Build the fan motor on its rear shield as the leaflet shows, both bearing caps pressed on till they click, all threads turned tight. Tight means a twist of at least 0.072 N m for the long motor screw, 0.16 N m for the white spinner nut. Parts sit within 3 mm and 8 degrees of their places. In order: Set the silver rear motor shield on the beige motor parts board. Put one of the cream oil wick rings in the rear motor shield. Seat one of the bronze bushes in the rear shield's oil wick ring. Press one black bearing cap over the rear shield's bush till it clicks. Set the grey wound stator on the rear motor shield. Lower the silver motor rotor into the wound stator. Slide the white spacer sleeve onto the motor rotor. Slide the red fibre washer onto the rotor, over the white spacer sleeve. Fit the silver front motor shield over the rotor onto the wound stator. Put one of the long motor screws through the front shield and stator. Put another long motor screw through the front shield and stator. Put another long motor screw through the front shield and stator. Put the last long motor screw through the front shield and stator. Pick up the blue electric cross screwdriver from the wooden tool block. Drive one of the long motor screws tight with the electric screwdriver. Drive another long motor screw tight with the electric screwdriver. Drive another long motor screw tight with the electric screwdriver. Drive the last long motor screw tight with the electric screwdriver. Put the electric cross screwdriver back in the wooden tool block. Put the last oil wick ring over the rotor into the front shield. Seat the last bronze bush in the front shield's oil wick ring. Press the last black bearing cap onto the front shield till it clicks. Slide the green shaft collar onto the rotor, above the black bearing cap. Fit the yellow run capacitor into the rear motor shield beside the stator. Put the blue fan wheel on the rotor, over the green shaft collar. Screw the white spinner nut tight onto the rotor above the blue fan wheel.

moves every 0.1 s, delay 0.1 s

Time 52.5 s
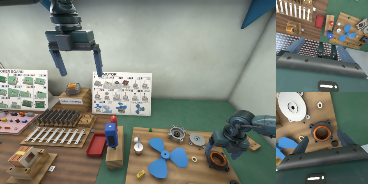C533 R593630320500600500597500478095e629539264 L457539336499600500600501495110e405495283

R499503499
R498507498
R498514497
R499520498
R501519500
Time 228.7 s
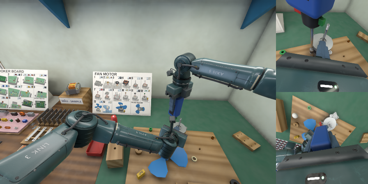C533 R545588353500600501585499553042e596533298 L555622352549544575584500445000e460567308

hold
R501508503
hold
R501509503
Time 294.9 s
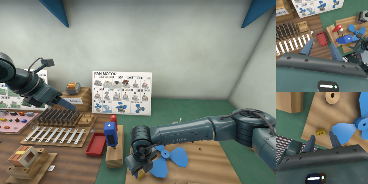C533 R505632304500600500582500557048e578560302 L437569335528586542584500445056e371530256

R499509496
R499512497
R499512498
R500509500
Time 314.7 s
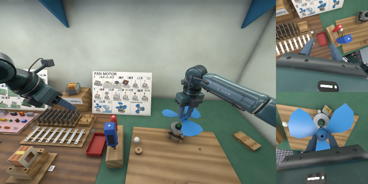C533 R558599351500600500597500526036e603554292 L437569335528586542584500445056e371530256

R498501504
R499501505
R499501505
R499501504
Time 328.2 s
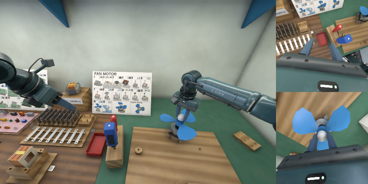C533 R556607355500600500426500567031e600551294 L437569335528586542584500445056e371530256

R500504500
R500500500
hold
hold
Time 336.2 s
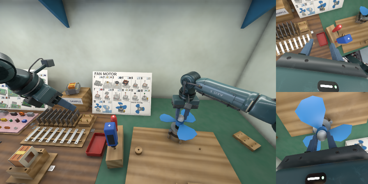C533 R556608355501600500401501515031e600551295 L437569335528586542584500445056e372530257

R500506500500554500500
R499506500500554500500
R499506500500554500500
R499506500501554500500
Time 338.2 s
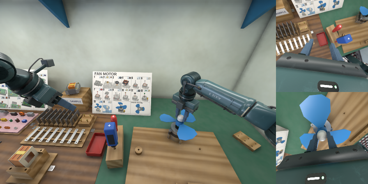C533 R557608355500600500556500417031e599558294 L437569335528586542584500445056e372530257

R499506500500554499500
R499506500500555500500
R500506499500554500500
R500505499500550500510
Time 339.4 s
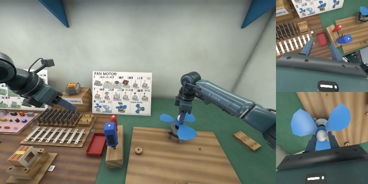C533 R556608355500600500484500401039e598560293 L437569335528586542584500445056e371530256

R500500501500447500500
R500500500499446501500
R500500500499446501500
R500500500500447501500
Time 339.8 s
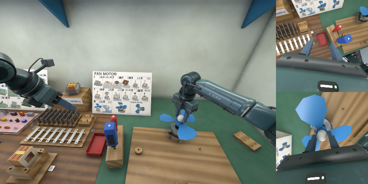C533 R556608355500600499567500425039e598558294 L437569335528586542584500445056e371530256

R500500500500447501500
R500500500500447500500
R500500500500447500500
R500500500500446501500
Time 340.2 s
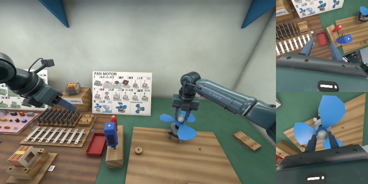C533 R556608355500600500599500485039e599556294 L437569335528586542584500445056e371530256

R501500501500447501500
R500500501500447501500
R500500500500447500500
R500500500500446500500
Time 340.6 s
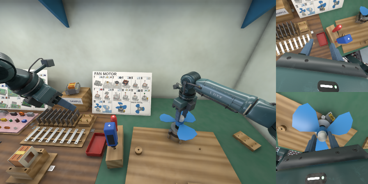C533 R556608355500600500574500567039e599554294 L437569335528586542584500445056e371530256

R500500500499446501500
R500500500499447501500
R500500500500447501500
R501500500500447500500
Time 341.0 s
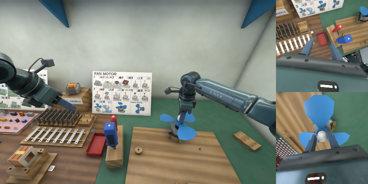C533 R556608355500600500504500600039e600553294 L437569335528586542584500445056e371530256

R501500500500446500500
R500500500500446501500
R500500500499447501500
R500500500499447500500
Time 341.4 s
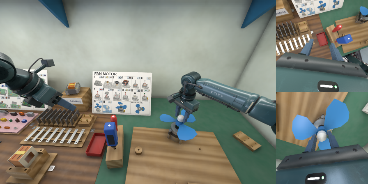C533 R556608355500600500438500579039e600552294 L437569335528586542584500445056e371530256

R499499500500447500500
R500499500500447501500
R500500500500446501500
R500501500500450500500
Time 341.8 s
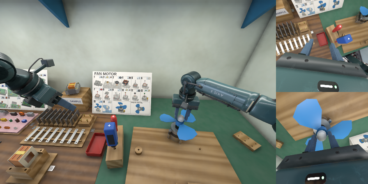C533 R556608355500600500400500502039e600551294 L437569335528586542584500445056e371530256

R500500500500469500500
R500500500
hold
R500500500500500500461
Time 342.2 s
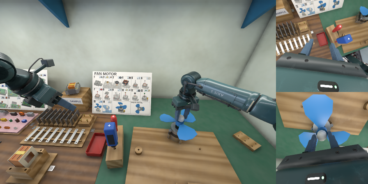C533 R556608355500600500403500474039e600551294 L437569335528586542584500445056e371530256

hold
hold
hold
hold
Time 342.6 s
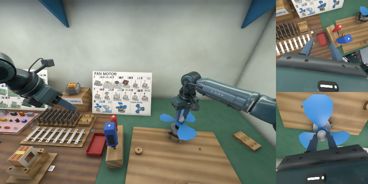C533 R556608355500600500403500474031e600551294 L437569335528586542584500445056e371530256

hold
R500503500
R500506500500504500500
R500506500500522500500
R500506500500542500500
R500506500500552500500
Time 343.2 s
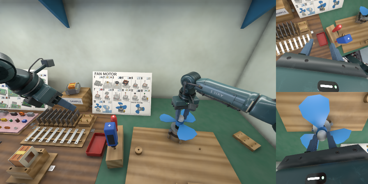C533 R556608355500600500400500505031e600551294 L437569335528586542584500445056e372530257

R500506500500554500500
R500506500500554500500
R500506500500553500500
R499506500500554500500
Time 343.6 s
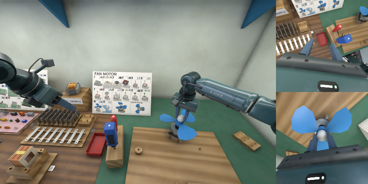C533 R557608355500600500426500568031e600552294 L437569335528586542584500445056e372530257

R499506500500554500500
R499506500500554500500
R499506500501554500500
R499506500501554500500
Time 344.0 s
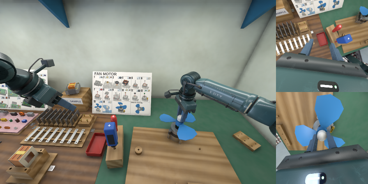C533 R556608355501600500507500600031e599553294 L437569335528586542584500445056e371530257

R499506500500554500500
R499506500500555500500
R499506500501554500500
R499506500501554500500
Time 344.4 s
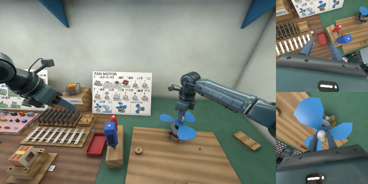C533 R556608355500600500569500572031e599554294 L437569335528586542584500445056e371530257

R500506500500554500500
R500506500500555500500
R499506500500554500500
R499506500500553500500
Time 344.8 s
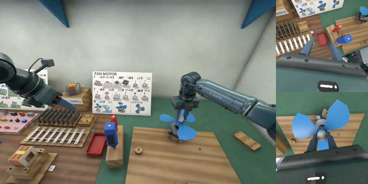C533 R557608355500600500600500502031e599556294 L437569335528586542584500445056e372530257

R500506500500554500500
R500506500500554500500
R499506500500554500500
R499506500500554500500
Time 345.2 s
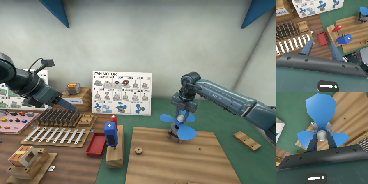C533 R556608355500600500564500423031e599558294 L437569335528586542584500445056e372530257

R499506500500554500500
R500506500500554500500
R500506500500554500500
R500506500500554500500
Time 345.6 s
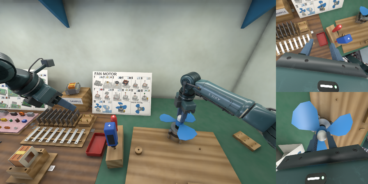C533 R556608355500600500490500401031e598560294 L437569335528586542584500445056e372530257

R499506499500550500510
R499504499500532500508
R500501500
R500496501500502500500
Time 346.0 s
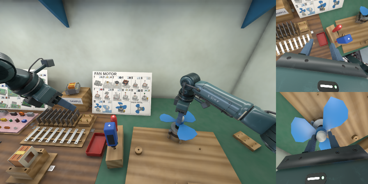C533 R556609355500600500445500416039e597562293 L437569335528586542584500445056e371530256

R500498500500497500500
R500500500500478500500
R501500500500458501500
R501499500500448501500
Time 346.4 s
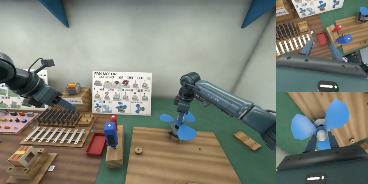C533 R556608355500600500465500406039e597561293 L437569335528586542584500445056e371530256

R500500500500447500500
R500500500500447500500
R500500500499446501500
R500500500499447501500
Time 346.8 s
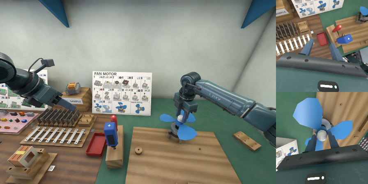C533 R556608355500600500542500409039e598559293 L437569335528586542584500445056e372530256

R500500500500448501500
R500500500500447500500
R500500500500447500500
R500500500500446501500
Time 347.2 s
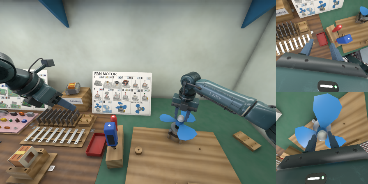C533 R556608355500600500597500475039e599557294 L437569335528586542584500445056e371530256

R500500500500446501500
R500500501500447501500
R500500501500447500500
R500500500500447500500
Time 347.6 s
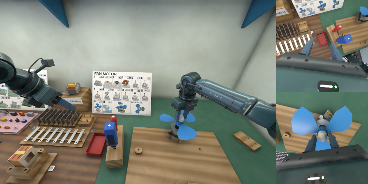C533 R556608355500600500590500543039e599555294 L437569335528586542584500445056e371530256

R500500499499447501500
R501500500499447501500
R501500501500447501500
R500500500500447500500
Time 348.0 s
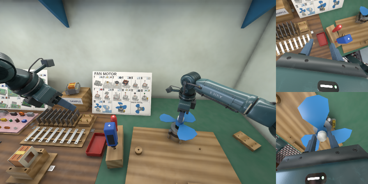C533 R556608355500600500533500595039e599554294 L437569335528586542584500445056e371530256

R500500500500447500500
R499500500500447501500
R500500500499447501500
R500500500499447500500
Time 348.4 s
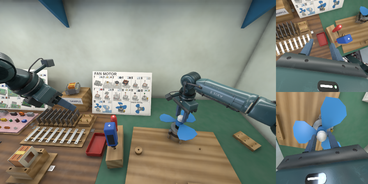C533 R556608355500600500456500590039e600553294 L437569335528586542584500445056e371530256

R500500500500446500500
R500500500500446501500
R500500500500447501500
R500500500500448500500
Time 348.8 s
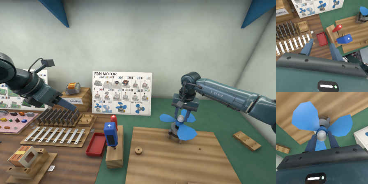C533 R556608355500600500405500531039e600552294 L437569335528586542584500445056e371530256

R500500500500451500500
R500500500499469500500
R500500500499489500500
R500500500500498500500
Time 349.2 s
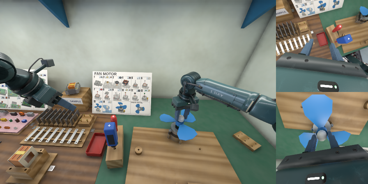C533 R556608355500600500403500474039e600551294 L437569335528586542584500445056e371530256

R500500500500500500461
hold
hold
hold
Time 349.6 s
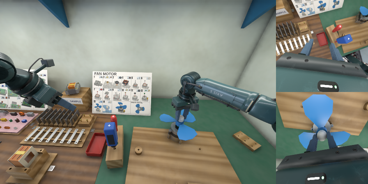C533 R556608355500600500403500474031e600551294 L437569335528586542584500445056e371530256

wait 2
R500503500
R500506500500504500500
R500506500500522500500
R500506500501542500500
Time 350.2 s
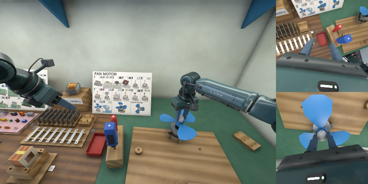C533 R556608355500600500401500487031e600551295 L437569335528586542584500445056e372530257

R500506500501551500500
R500506500500554500500
R500506500500554500500
R500506500500554500500
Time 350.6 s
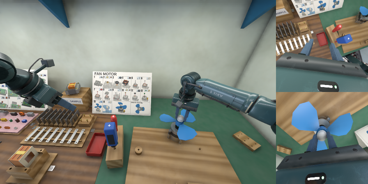C533 R556608355500600500420500560031e600552294 L437569335528586542584500445056e372530257

R500506500500554500500
R499506500500554500500
R499506500500554500500
R499506500500553500500
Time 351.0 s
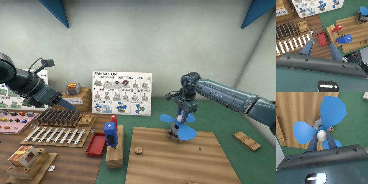C533 R556608355500600500487500599031e599553294 L437569335528586542584500445056e371530257

R499506500500554500500
R499506500500553500500
R499506500500554500500
R499506500500554499500
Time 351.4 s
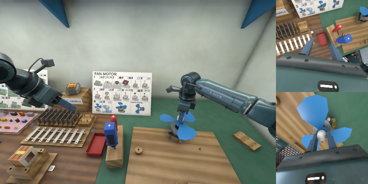C533 R557608355500600500553500585031e599554294 L437569335528586542584500445056e371530257

R499506500500554499500
R499506500501554500500
R500506500501554500500
R500506500500554500500
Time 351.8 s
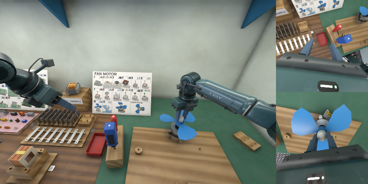C533 R556608355500600500598500521031e599556294 L437569335528586542584500445056e372530257

R499506500500553500500
R499506500500554500500
R499506500500554500500
R500506500500554500500
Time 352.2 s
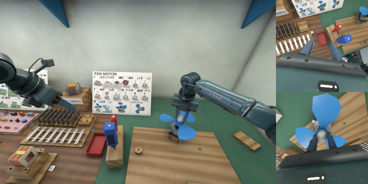C533 R556608355500600500584500445031e599557294 L437569335528586542584500445056e371530257

R500506500500553500500
R499506500500554500500
R499506500500554500500
R499506500500554500500
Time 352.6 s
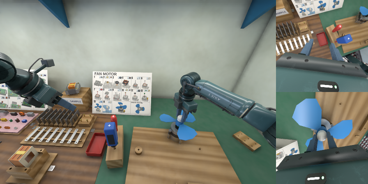C533 R556608355500600500510500401031e598560294 L437569335528586542584500445056e372530257

R500506499500555500500
R500506499500550500510
R500504499500531500508
R500501500499512500500
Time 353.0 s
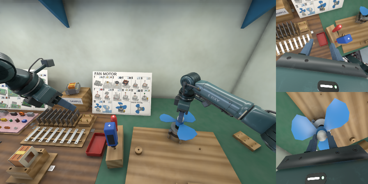C533 R556609355500600500447500415039e597562293 L437569335528586542584500445056e371530256

R500496501
R500497500500497500500
R500500500500478500500
R500500500500458501500
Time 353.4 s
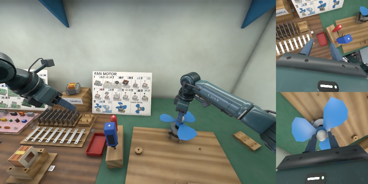C533 R556609355500600500457500410039e597561293 L437569335528586542584500445056e371530256

R500500500500449501500
R500500500500448501500 L502501500
R500500500500447501500 L514504503501503499500
R501500500500446501500 L528507507502507499500
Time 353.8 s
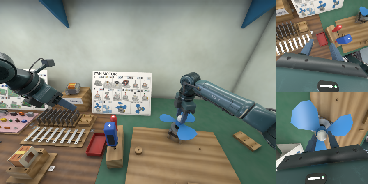C533 R556608355500600500532500405039e598559294 L439570336529586542583500444056e372530258

R500501500500447500500 L541511510502511499500
R500500501500447500500 L550513512503513498500
R500500501500447501500 L553514513503513497500e521488537
R500500500500447501500 L554514512503513497500e523490537
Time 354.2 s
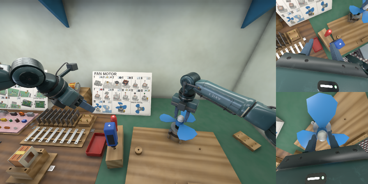C533 R556608355500600500590500457039e599557294 L459575340538584539571500430056e379525272

R500500499500447500500 L554513512503514497500e526493537
R500500500500446500500 L554513512503514496500e530497537
R500500501499447501500 L554514512503513496500e532502536
R501500500499447501500 L554514512503514496500e534506535
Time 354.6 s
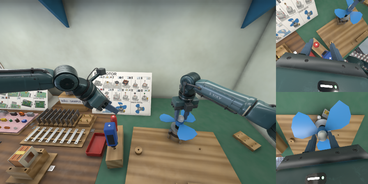C533 R556608355500600500594500534039e599556294 L483581345550580533556500417056e392523288

R500499500500447501500 L554514512503514496500
R500500500500446500500 L554514512502513496500
R500501500500447500500 L553514512502513497500
R500500500500446501500 L554513512502514496500e542519526
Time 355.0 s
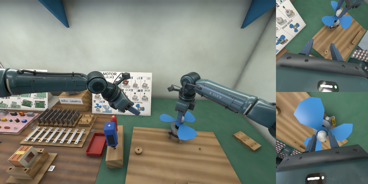C533 R556609355500600500551500586039e599554294 L503587349559577526540500408056e404527299

R501500500499447501500 L554513512502514496500
R500500500499447500500 L553513512502513496500
R500500500500447500500 L552515511501513496500
R500500500500447501500 L548516511501512496500
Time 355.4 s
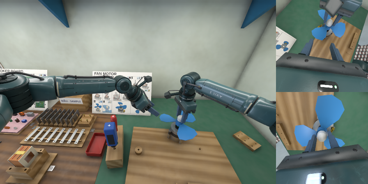C533 R556608355500600500474500597039e599553294 L526593354567573514521500402056e423537309

R500500500499446501500 L532519507501509497500e534525505
R500500500499447500500 L514520504
R499499500500446500500 L503515502
R500500500500446501500 L500509501
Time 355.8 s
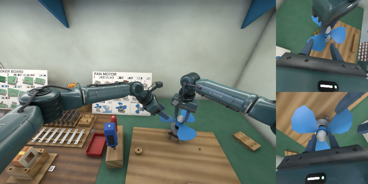C533 R556609355500600500413501549039e599552294 L538601356571571507510500401056e437549311

R501500500500447501500 L500504501
R500500500500451500500
R500500500500468500500
L499500500
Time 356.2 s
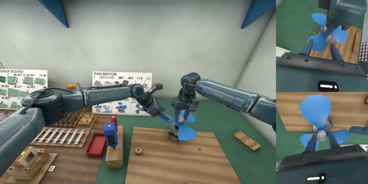C533 R556609355500600500403500476039e600551294 L538603357571570507510500401056e438550311

R500500500
R500500500499500500461
hold
R500500500500500500500
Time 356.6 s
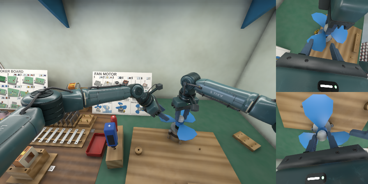C533 R556609355500600500403500474032e600551294 L538603356571570508510500401056e438550311

hold
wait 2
R500503500
R500505500500504500500
R500506500500521500500
